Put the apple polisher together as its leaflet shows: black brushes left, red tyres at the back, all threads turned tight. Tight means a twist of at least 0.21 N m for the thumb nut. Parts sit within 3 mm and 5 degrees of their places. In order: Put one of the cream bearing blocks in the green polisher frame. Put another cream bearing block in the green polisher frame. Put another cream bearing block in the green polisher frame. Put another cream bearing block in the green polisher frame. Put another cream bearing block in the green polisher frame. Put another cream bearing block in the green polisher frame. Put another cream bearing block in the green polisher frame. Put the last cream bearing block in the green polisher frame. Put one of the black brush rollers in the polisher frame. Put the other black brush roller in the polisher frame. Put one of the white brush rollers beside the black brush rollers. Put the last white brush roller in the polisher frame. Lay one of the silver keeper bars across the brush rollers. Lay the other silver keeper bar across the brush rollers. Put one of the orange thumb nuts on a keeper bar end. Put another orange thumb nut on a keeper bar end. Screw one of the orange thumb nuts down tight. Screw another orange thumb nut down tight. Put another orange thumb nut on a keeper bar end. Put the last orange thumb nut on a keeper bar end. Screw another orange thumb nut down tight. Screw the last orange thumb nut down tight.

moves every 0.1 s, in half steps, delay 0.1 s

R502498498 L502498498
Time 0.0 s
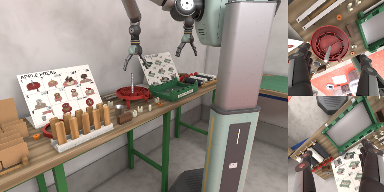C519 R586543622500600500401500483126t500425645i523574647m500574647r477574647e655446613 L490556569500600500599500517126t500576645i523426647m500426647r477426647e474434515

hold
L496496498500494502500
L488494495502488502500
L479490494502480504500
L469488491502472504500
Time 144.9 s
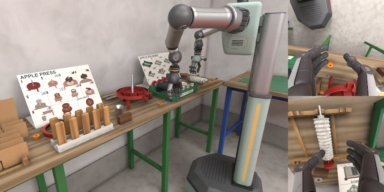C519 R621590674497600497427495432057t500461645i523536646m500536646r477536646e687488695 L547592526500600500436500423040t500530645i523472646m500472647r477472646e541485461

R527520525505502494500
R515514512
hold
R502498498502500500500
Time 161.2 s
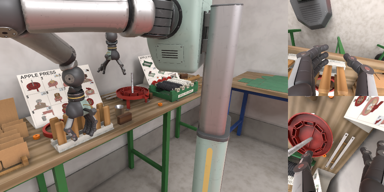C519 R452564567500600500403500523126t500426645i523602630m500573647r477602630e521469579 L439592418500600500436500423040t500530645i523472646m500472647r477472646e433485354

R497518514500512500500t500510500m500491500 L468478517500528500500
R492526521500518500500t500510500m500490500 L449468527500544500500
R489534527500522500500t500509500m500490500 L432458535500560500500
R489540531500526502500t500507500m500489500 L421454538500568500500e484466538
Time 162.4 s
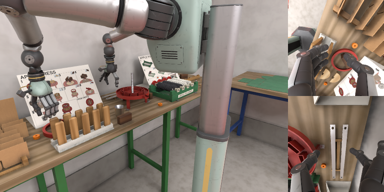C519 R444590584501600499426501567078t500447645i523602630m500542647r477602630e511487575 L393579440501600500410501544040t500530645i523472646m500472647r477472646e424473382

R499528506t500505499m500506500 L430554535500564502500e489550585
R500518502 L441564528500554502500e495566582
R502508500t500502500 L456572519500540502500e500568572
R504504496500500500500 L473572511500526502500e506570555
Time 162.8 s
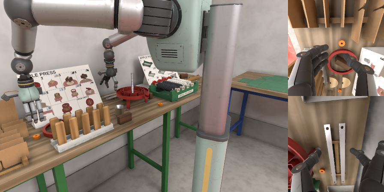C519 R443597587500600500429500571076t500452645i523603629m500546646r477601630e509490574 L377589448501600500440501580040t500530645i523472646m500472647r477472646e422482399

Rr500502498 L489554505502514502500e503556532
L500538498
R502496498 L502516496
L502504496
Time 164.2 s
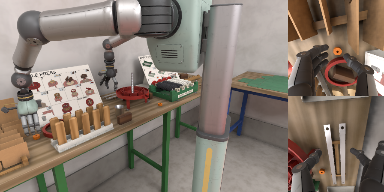C519 R443598586500600500429500571076t500452645i523603629m500546646r477601631e509491574 L373603450500600500451500587040t500530645i523472646m500472647r477472646e422493405

hold
R511500507 L500504500
R522502516 L500512502
R541506533 L500524504
R553508546500502500500 L500530504t500498500i500501500m500503499r500501500
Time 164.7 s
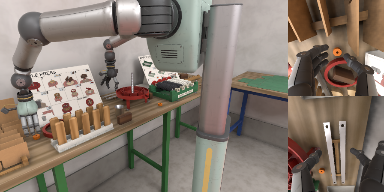C519 R446598589500600500429500571076t500452645i523603629m500546646r477601631e512491576 L372605450500600500451500587040t500530645i523472646m500472647r477472646e423496408

R561510553 L502532502t500494500i500505500m500506499r500505500
R559512551 L502526498t500491500i500508500m500509500r500508500
R548516539 L502518498500500500500t500489500i500510500m500511500r500511500
R533520528 L502510496t500498500i500504500m500503500r500503500
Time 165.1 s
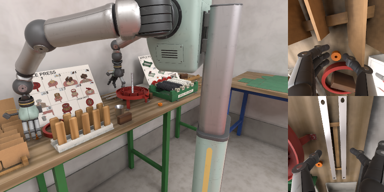C519 R456601599500600500430500571076t500452645i523603629m500546646r477601631e520492580 L372611451500600500451500587031t500525645i523476646m500477646r477476646e424500410

R519526514 L502506496t500495498m500502499r500502499
R508530503e483516490 Lt500490496i500503499m500504498r500503499
R502530498 Lt500485494i500506498m500507498r500506498
R502528496 Lm500508497
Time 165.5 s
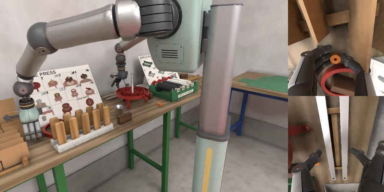C519 R461606603500600499430500571076t500452645i523603629m500546646r477601631e521495581 L372613451500600500451500587022t500520644i523481646m500480646r477482646e424501411

R502520496 Lt500488496i500505499m500510497r500508498
R502510498 Li500503499m500511496
R502504498 Lm500511497
R500500498 Lr500509497
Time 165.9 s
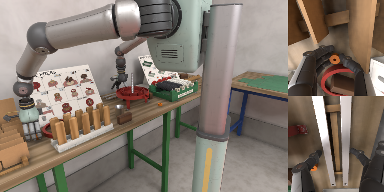C519 R461611603500600500430500571076t500452645i523603629m500546646r477601631e520498580 L372613451500600500451500587019t500517643i523487644m500480646r477482646e424501411

R494498503
R489498511
R484496516
R482496520
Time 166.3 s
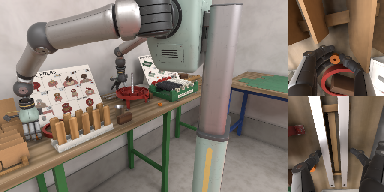C519 R459612605500600500430500571076t500452645i523603629m500546646r477601631e518499578 L372613450500600500451500587019t500517644i523488644m500480646r477482646e424501411

R482498516
R487498513
R491496509
R495498506t500501500m500498500
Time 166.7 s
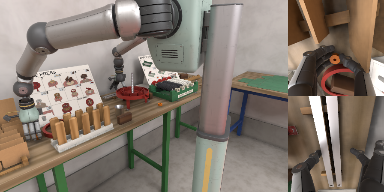C519 R456611608500600500430500571076t500452645i523597634m500546646r477597634e512501574 L372612450500600500451500587019t500517644i523488644m500480646r477482646e424501411

R504500496t500500499m500495500r500506495
R513500487t500500499m500491500
R520498478t500499500m500489500
R525494475m500488500
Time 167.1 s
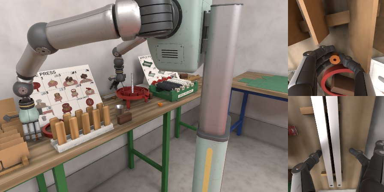C519 R456612607500600500430500571071t500452645i523601631m500541646r477601631e514501576 L372613450500600500451500587019t500517644i523488644m500480646r477482646e424501412

R522494478m500488500
R516496484m500488500
Rt500506500i500499500m500496499r500499500
Rt500512500i500496503m500490497r500497503 L502498498
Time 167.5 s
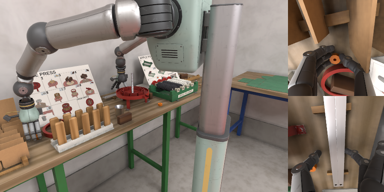C519 R460612603500600500430500571058t500451645i523602629m500527647r477603629e520498580 L372613450500600500451500587019t500517644i523488644m500480646r477482646e424501411

Rt500518499i500494505m500483494r500494505
Rt500516498i500494505m500482493r500494505
Rt500518497i500494505m500480494r500492506
Rt500517497i500493505m500482495r500494504
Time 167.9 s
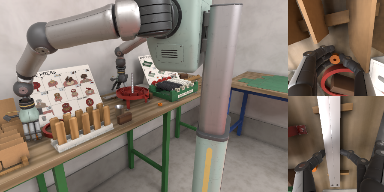C519 R460612603500600500430500571035t500464644i523596634m500517643r477594636e520499580 L372613451500600500451500587019t500517644i523488644m500480646r477482646e424501411

Ri500493504m500482494r500497502
Rt500516497i500493504m500480493
Ri500493504r500502499
R502498498i500493504m500480492 Li500501500m500512496r500510496
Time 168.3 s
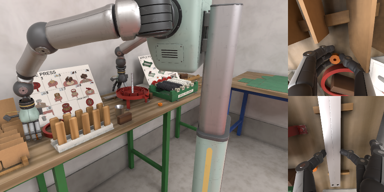C519 R461612603500600500430500571034t500465645i523588639m500517644r477587642e520498580 L372613450500600500451500587019t500517644i523488644m500480646r477482646e424501411

Ri500493504
Ri500494503
Ri500495502m500480492
hold
